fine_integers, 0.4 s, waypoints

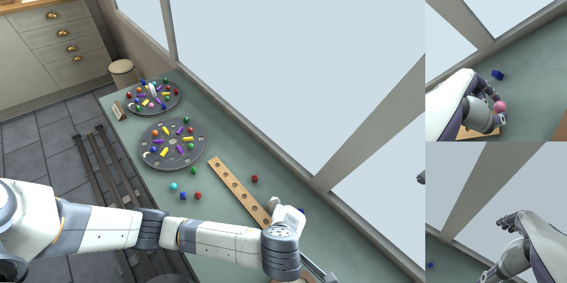R 641 -63 395, 0 0 -100, 100 0 0, 96, tips 15 -12 123, 21 106 124, 4 106 125, -13 107 122, -28 104 102. L 521 -4 35, 5 1 -100, -96 -26 -5, 11, tips 15 -28 124, 15 -63 125, 7 -44 70, -10 -40 61, -21 -40 56. Camera 276 11 632, 35 49 -79, 81 -59 -1
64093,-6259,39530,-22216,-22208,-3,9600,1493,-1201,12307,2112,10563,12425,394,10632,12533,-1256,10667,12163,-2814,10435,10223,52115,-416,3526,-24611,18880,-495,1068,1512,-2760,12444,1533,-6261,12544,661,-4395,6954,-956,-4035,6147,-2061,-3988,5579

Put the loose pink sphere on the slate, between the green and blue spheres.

64101,-6279,39508,-22216,-22208,-3,9600,1492,-1200,12307,2112,10562,12425,393,10631,12533,-1256,10666,12164,-2814,10434,10224,51030,2488,7624,-24618,18871,-457,0,1606,-3995,12149,1685,-5138,12224,662,-4394,6619,-955,-4029,5822,-2093,-4066,5288
